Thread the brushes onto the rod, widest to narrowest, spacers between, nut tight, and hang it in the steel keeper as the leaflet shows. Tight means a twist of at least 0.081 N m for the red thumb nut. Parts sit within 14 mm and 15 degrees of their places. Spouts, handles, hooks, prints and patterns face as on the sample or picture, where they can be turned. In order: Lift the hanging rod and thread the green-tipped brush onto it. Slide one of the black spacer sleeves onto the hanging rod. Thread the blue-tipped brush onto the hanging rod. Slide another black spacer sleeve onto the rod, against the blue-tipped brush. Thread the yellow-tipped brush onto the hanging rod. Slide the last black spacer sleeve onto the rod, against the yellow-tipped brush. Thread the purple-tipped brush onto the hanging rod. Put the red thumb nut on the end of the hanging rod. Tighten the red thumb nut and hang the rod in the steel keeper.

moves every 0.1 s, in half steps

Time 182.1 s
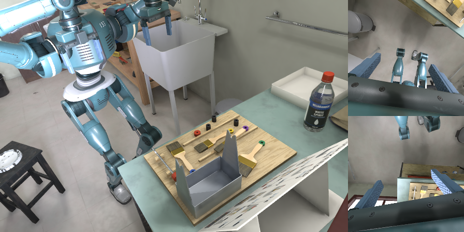C538 R410585445500600500566500575110e345543409 L474585487500600500435500424110e490542559

hold
B500501499
B502503497
B504506494
B506509490
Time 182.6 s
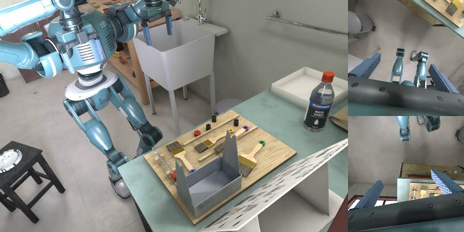C538 R410585445500600500567500575110e345543410 L475585487500600500434500424110e492542559

B507512487
B508515484
B510518482
B513520479
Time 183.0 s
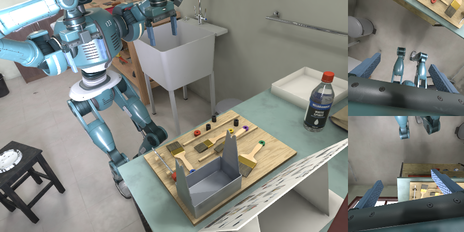C538 R413585446500600500570500571110e347543414 L480585485500600500431500428110e500542556

B514523476
B515525473
B517527471
B518529469
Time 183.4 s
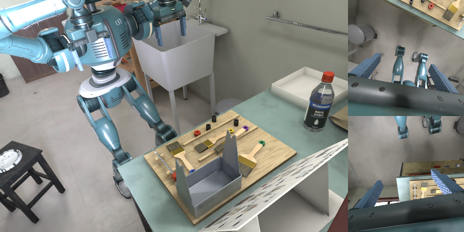C538 R419585447500600500576500566110e350543420 L488585480500600500425500433110e514542549

B519531466
B520532465
B521534464
B522535462
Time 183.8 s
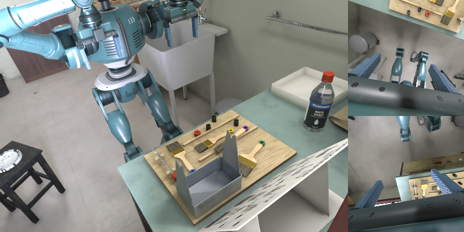C538 R426585447500600500582500557110e355543429 L499585473500600500419500442110e532542539

B523536461
B523537460
B523538460
B524538459
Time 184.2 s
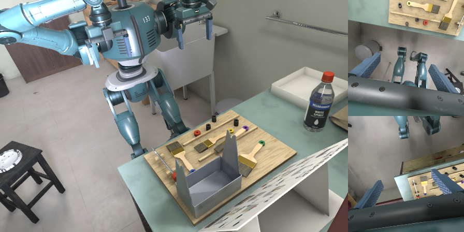C538 R435585447500600501589500547110e362543437 L510585464500600500412500452110e551542525

B525538459
B524538459
B523538459
B523537460
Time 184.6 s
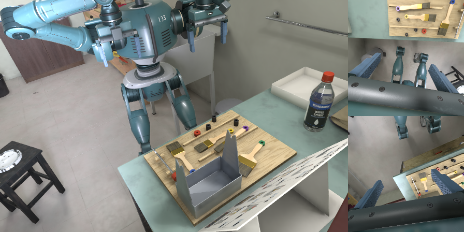C538 R443585446500600501594500535110e370543445 L520585452500600500407500464110e569542508

B523536462
B522535462
B521534463
B520532465
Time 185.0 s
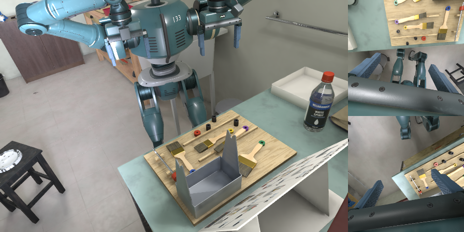C538 R451585443500600501597500524110e378543452 L528585441500600500403500475110e583542491

B519531467
B518529469
B517527471
B515525473
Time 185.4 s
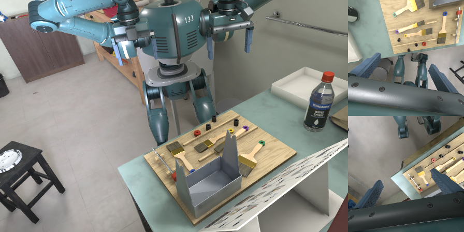C538 R457585441500600501599500514110e385543456 L534585431500600500401500485110e593542475

B514523476
B512520479
B511518481
B509515484
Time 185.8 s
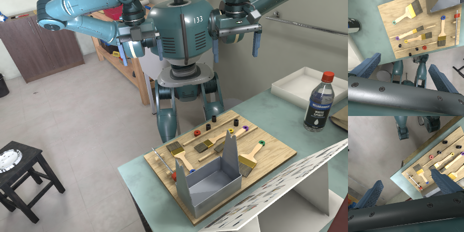C538 R462585438500600501600500507110e391543459 L537585424500600500400500491110e599542463

B507512487
B505509490
B504506493
B502503497
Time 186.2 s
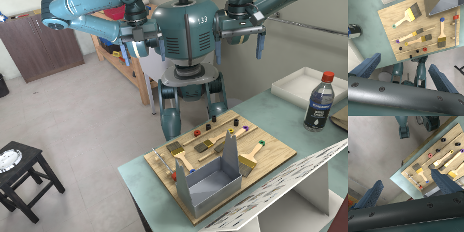C538 R463585437500600501600500504110e393543460 L539585420500600500400500495110e602542458

hold
hold
hold
L500506496499502502500
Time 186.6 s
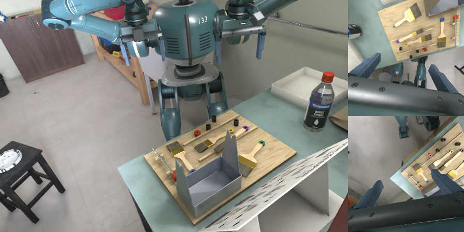C538 R463585437500600501600500504110e393543460 L539585420500600500400500495110e602542458

L503518488498506503500
L504534479496514507500
L506550468494520510500e524546489
L509564460491526513500e531560489
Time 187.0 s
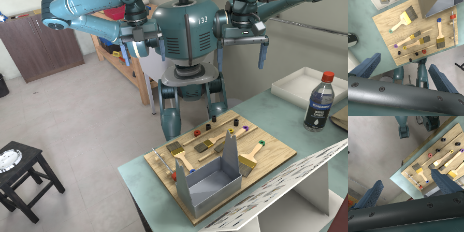C538 R463585437500600501600500504110e394543460 L540592415495600497400495504110e605548456

L511578457488530516500e536570492
L515586458483532515500e539576499
L519592460480536513500e541582507
L523596465476536511500e540580516
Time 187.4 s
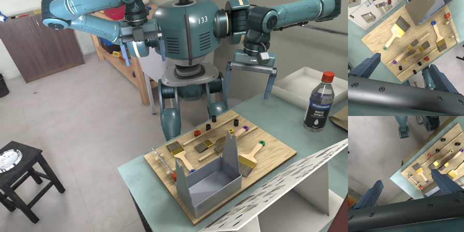C538 R463585437500600501600500504110e393543460 L543611406482598489406486530110e613565456

L524592470474534507500e536580521
L526586478473534504500e536572530
L526580486476532501500e530558531
Re500496500 L524568492479528499500e526550531
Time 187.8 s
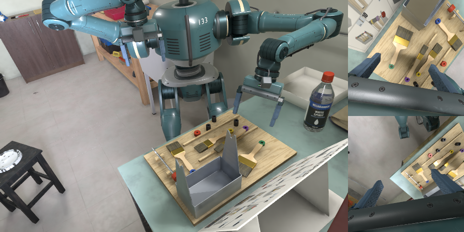C538 R463585437500600501600500504110e394543460 L549631401474594476417492556110e621581461

L521552497482522498500e521538530
L519540500485516498500e514526523
L512524500489510498500e511518519
L504512500
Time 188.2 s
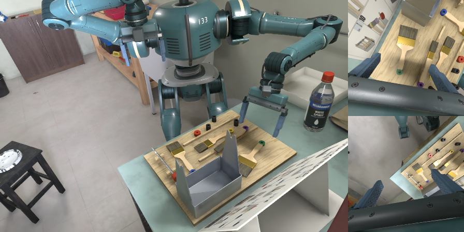C538 R463585437500600501600500504110e394542460 L552640401472591469426500567110e624587467

hold
hold
hold
hold
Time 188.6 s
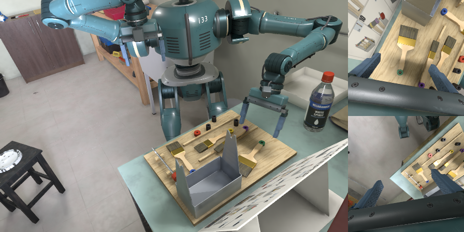C538 R463585437500600501600500504110e393542460 L553640401472591469426500567110e624588467

R503510492500498500500 L500512500500502500469
R505522482500496500491 L500528500500502500460
R509542463500490500500 L502550501500500500460
R513560449500486500482 L502564501500500500460
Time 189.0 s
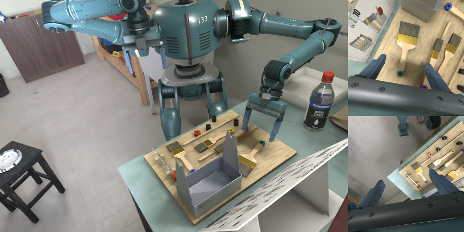C538 R465592432500600501600500509097e395544457 L553648401472591469426500568084e624590467

R516574441500484500500 L500556500500500500460
R518578435500484500489 L500536500500500500461
R517578433500484500500e528530461 L500518500
R517580433498482499487e528530463
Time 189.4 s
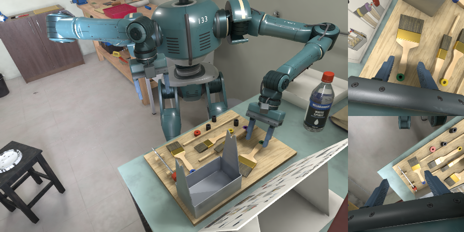C538 R468610417499600502598500522077e400551447 L553655401472591469426500568048e624593467

R518578431498482499500e529534462
R518576431498482499489e535536461
R519576429498482499500
R520576427497482501496
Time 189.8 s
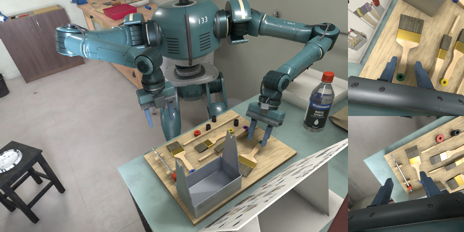C538 R472627402500600501594500535058e407560439 L553655401472591469426500568041e624594467

R520572427497484501500
R520570425500484500493
R523562420500482500500
R525556416498482499495
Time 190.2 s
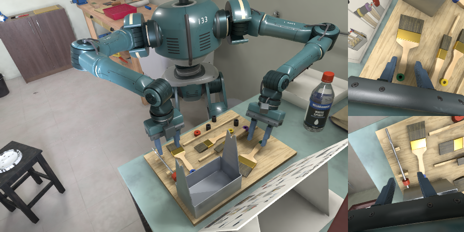C538 R477642385499600502588500547046e418570431 L553655401472591469426500568041e624594467

R521556426498486499500
R517558440498490499500
R511546464498494499500
R504532486
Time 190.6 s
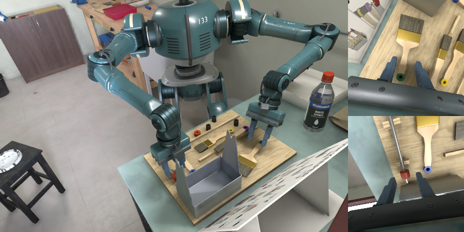C538 R479654375499600502585500553046e430580426 L553655401472591469426500568041e624594467

R500514496
R501504498
hold
hold
R500508500 L500508500
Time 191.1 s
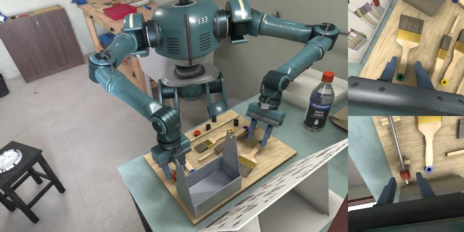C538 R480655375499600501585500553046e430581426 L553655401472591469426500568041e624594467

R498518499 L503518499
R498528499499500502500e504506500 L504530498500498500500
R498532499 L501534498
R500530500 L501528498
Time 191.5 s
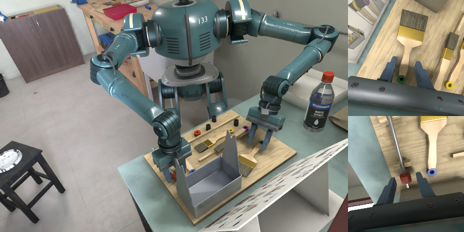C538 R479660374499600501585501553046e431583426 L553661401472591469426500567041e623596466

R500522500 L500522500
R498510499 L500512500
hold
hold
